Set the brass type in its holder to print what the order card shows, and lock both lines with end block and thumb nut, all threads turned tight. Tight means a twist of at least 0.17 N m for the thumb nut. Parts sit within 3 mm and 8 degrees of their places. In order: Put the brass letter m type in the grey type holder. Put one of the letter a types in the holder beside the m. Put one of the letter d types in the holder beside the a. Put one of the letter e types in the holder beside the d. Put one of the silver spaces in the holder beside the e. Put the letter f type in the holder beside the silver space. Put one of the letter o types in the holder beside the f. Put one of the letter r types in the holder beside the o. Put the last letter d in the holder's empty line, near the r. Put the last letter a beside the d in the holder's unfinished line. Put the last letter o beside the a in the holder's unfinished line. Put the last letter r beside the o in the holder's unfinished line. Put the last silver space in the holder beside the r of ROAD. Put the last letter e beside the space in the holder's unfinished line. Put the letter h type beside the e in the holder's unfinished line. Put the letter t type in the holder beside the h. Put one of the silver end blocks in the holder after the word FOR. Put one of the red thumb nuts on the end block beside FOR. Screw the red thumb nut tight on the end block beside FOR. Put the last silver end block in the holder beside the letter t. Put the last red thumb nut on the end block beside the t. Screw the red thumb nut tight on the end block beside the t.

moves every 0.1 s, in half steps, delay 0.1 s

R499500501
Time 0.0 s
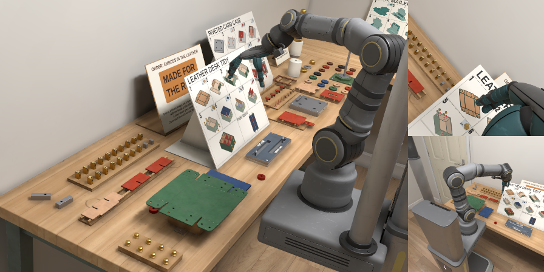C527 R549646631500600500409500542081t513490603i518589604m503590605e615592557

B501505498
B503517495
B506533490
B508546486
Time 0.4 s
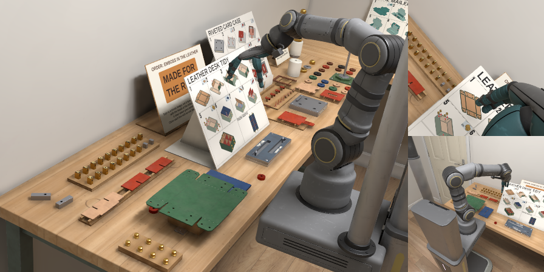C527 R548646629500600500410500543081t513490603i518589604m503590605e614592555

B509553483
B509553483
B508546486
B506532490
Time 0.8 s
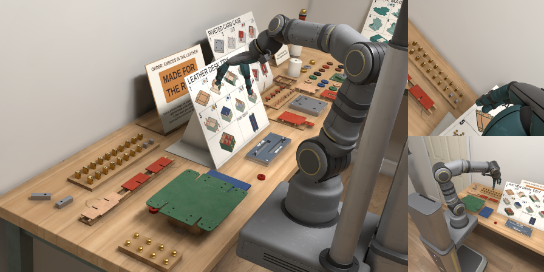C527 R538646614500600500412500547081t513490603i518589604m503590605e602592538

B503515495
hold
hold
hold
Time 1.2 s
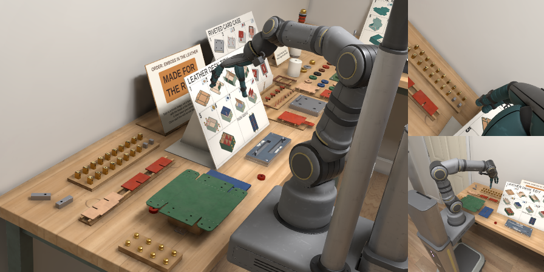C527 R536646611500600500412500548081t513490603i518589604m503590605e596592532

hold
hold
hold
R499502502
R499512502e500512500
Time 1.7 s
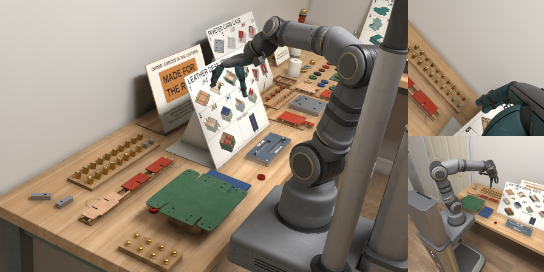C527 R536646610500600500412500548081t513490603i518589604m503590605e596592532

R499526502e500528500
R499544502e500544500
R499560502e500552500
R499566502e500554500
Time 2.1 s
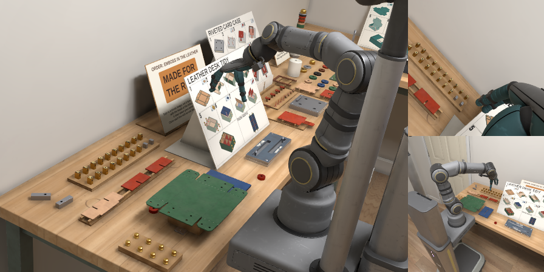C527 R536651610500600500412500548081t513490603i518589604m503590605e596596532

R499564502e500554500
R499558502e500554500
R500556500e500554500
R500554500e500554500
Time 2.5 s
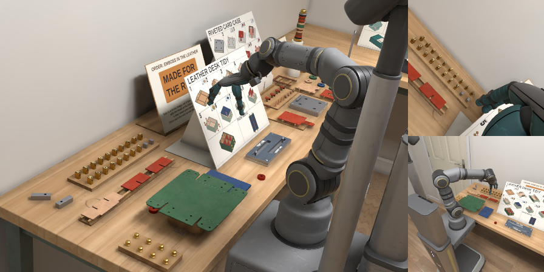C527 R535661610500600500412500548081t513490603i518589604m503590605e596604532

R499552502e500554500
R499552502e500554500
R499552502e500554500
R499554502e500554500
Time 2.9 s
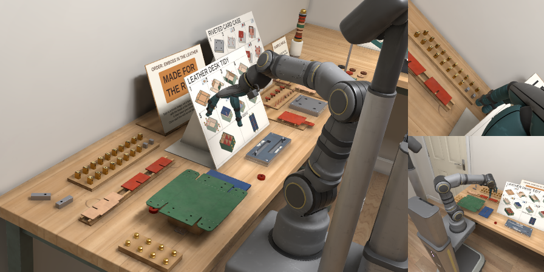C527 R535670610500600500412500548081t513490603i518589604m503590605e596613532

R499550502e500554500
R499542502e501554498
R499528502e501542498
hold
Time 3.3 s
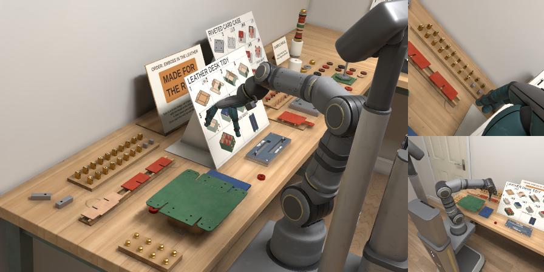C527 R535677610500600500412500548081t513490603i518589604m503590605e596622532

hold
hold
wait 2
R502500501i499500500m500492500
Ri497500500m500471494
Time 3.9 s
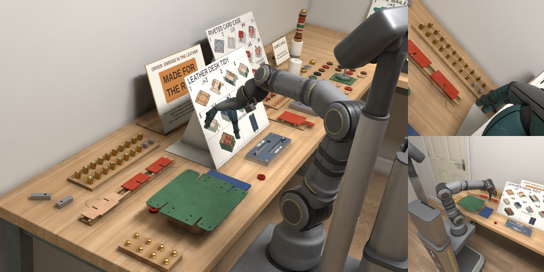C527 R535678610500600500412500548081t513490603i518589604m503589605e596625532

Ri496500500m501454476
R499500502i496500500m502458464
Rm503477468
hold
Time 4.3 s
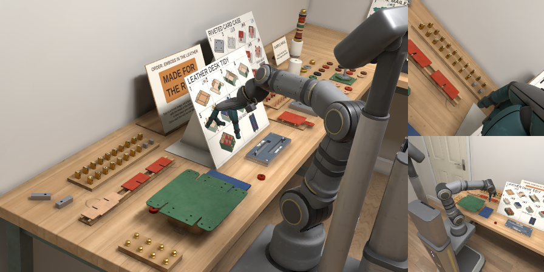C527 R536678610500600500412500548062t513490603i513588604m505540577e597625532

Rm500498493
Rm500499495
R496502502t500503501i500496501m500500496
R486504507t500509501i500490501
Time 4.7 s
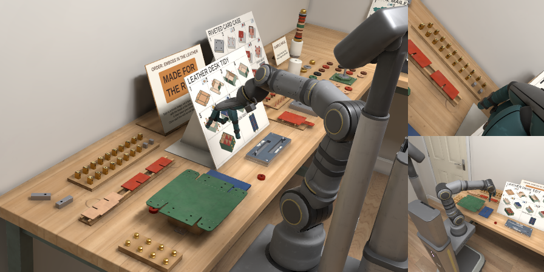C527 R536678610500600500412500548060t513490603i513587604m505536564e596625532

R474506515501500498500t500511501i500488500
R455508525504500498500t500512500i500491499
R438512534508500496500t500511500i500491500
R416514544510500495500t500512500i500489500
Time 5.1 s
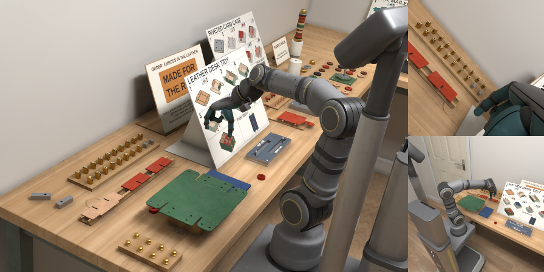C527 R531679613501600501412500548040t513502605i513574605m505537562e594624534

R399518551511500493500t500513500i500488500
R387520556512502495500t500511500i500489500
R380520558512502495500t500509500i500495500
R377522561514504496500t500499500i500497500
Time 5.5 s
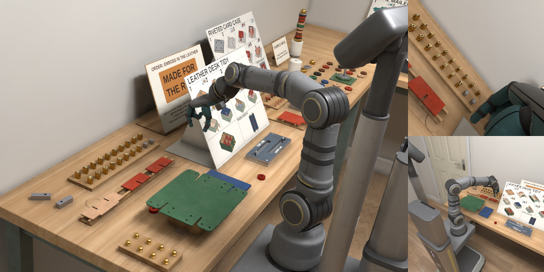C527 R516682621505600507412501548020t513516605i513560606m505537562e585624544

R378524564514504496500t500509498i501487497m500500499
R379528568513504498500t500502500i500499500m499500500
R384530572513504498500t500508499i500494499m500500499
R390532580t500499501i499505501m500500501
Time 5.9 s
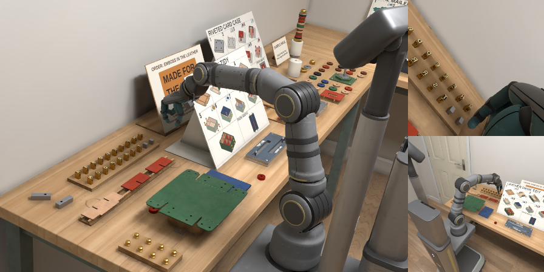C527 R496686631508599513413500550011t513521604i513554605m505537562e572628556

R395530587508502499500
R402522598507502501500
R413522597t500499500
R436544582i500501500
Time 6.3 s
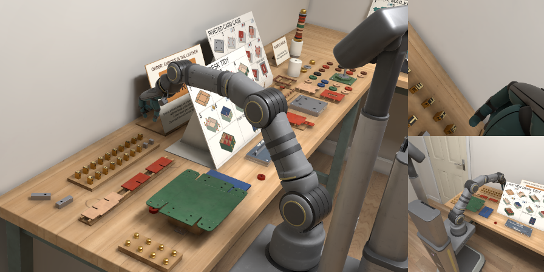C527 R479690645509598517414499551013t513521605i513557605m505537563e556639569

R460568560
R482582537
R493578523
R501564514
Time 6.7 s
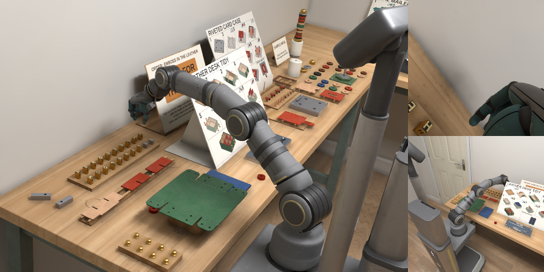C527 R473700655509598517414498551014t513521605i513558605m505537563e547654579

R504548508
R503528505
hold
hold
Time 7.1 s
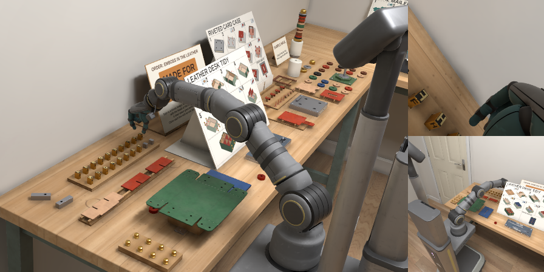C527 R473708656508598518414498551014t513521605i513558605m505537563e547656580

hold
R504518501t500502500i500499500
R509532502500502500500t500506500i500495500
R509534502
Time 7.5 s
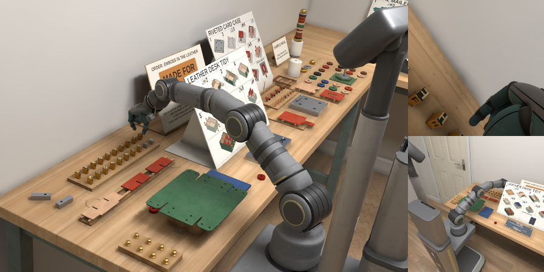C527 R473709656508598518414498551013t513522605i513557605m505537563e547656580

Rt500505500i500495500
R502508501t500505500i501495500
Rt500505500i501495500
Rt500501500i500498500
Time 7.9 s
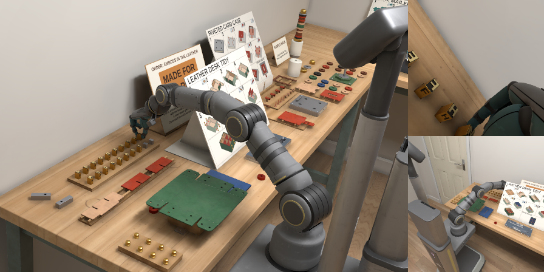C527 R474713657508598518415498552004t513527605i513552606m505537563e547656580

Rt500505498i500496498m500500499
Rt501509497i501492497m500500497
Rt501512496i502490496
R501488498m500500497
R504476495501500498500i501490497m500500497
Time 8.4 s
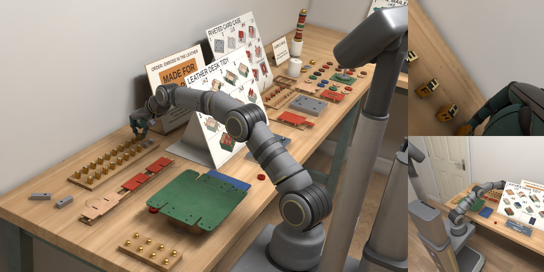C527 R474713657508598518415498552003t513528604i513550605m505537560e547656580

R513460482i501490497
R524450463503502497500m500500497
R539442439504504495500
R551436418506506492500
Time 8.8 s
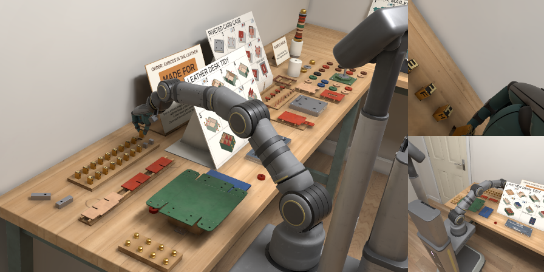C527 R476707653509598519415498553002t513529604i513550605m505537557e548652578

R562432405503508487500m500500498
R570430399501510483500
R578432401498510480500
R587434406496508481500m500500498
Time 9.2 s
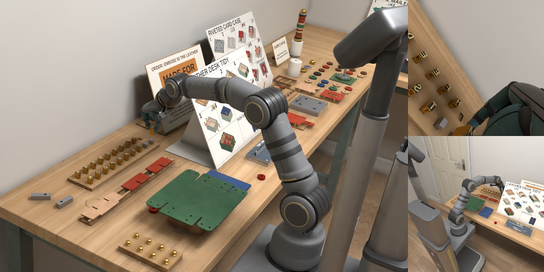C527 R486696639516596521417502556002t513529604i513550605m505537555e555637564

R601438415496506483500
R609442424498504487500
R621452440499502492500
R631462456500498494500
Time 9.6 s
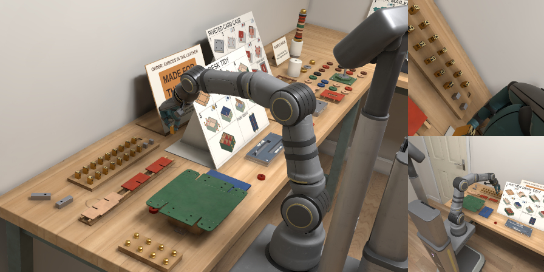C527 R502686625524595519419509558002t513529604i513550605m505537553e569627552

R639476481497496497500
R642488505496494499500
R639502531494494500500
R635512551496492502500
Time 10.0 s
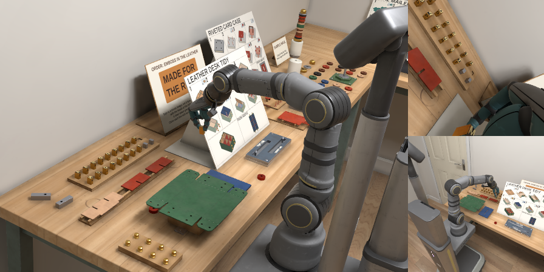C527 R524683622525595519418510557002t513529604i513550605m505537553e586624544

R625522569496492502500
R617528581
R607534593499496502500
R601536601502496501500
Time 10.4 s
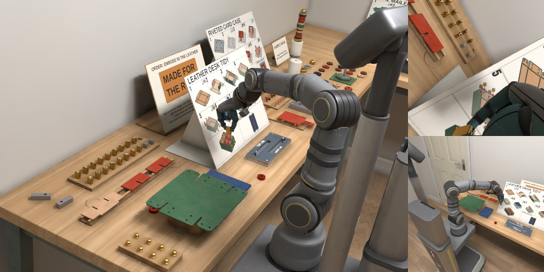C527 R544686632523596518416510553002t513529604i513550605m505537553e591624543

R595538607503496505500
R590540610506496508500
R589542612506496505500
R586542612503498500500
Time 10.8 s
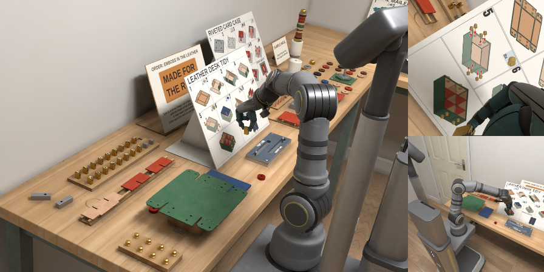C527 R559693649519596519414507551002t513529604i513550605m505537553e582625552

R586542606498500490500
R584540599494500485500
R577536586493500484500
R567532570493502486500
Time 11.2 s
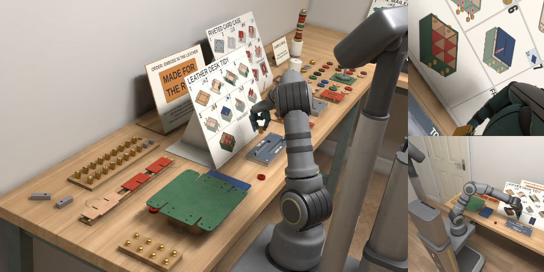C527 R573699666524596518415512551002t513529604i513550605m505537553e573632570

R547530547495502490500
R529528527
R514520514
R506512505
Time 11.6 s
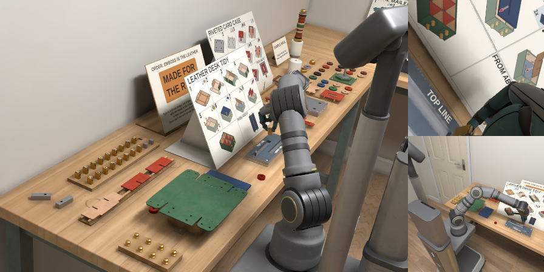C527 R581704674529595514416518551002t513529604i513550605m505537553e572640581

hold
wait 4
R497498500
hold
hold
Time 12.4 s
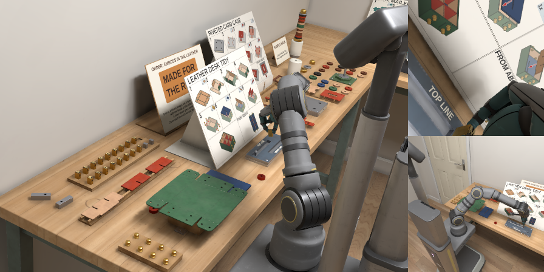C527 R582705674529595515416518551002t513529604i513550605m505537553e573641582

hold
R498510499500498500500
R498522499
R498528499
R497526500
